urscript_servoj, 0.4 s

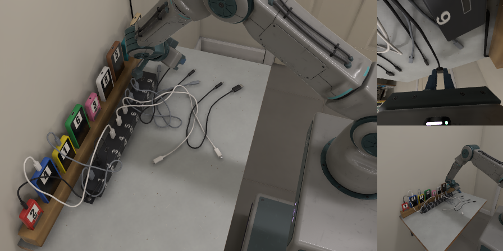R joints 12 57 -3 85 -47 56 -44, 577 -272 52, -24 -60 -76, 90 -42 5, 15. Torso joints 523. Base. Camera 281 528 891, 18 -55 -81, -95 -31 -1
servoj([0.2011, 0.9884, -0.0555, 1.4763, -0.8169, 0.9812, -0.7737])
rq_move(220)
set_torso([0.523])
set_base([0.000, 0.000, 0.0000])

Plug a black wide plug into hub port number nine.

servoj([0.2737, 0.9280, -0.0126, 1.5065, -0.7273, 0.8934, -0.7325])
rq_move(254)
set_base([0.000, 0.000, 0.0002])
